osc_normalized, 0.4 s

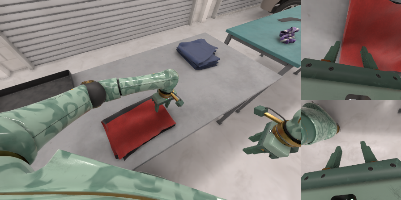R 336 -311 931, 4 8 -100, 86 -51 -1, 50. L 476 41 835, -4 5 -100, -68 73 6, 55. Base. Head 14 54. Camera 132 17 1378, 57 14 -81, 25 -97 0

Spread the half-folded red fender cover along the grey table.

[0.000, 0.000, 0.000, 0.000, 0.000, 0.000, 0.09, -0.002, -0.002, -0.025, 0.000, 0.000, 0.000, 0.00, 0.000, 0.000, 0.000, 0.000, 0.000]
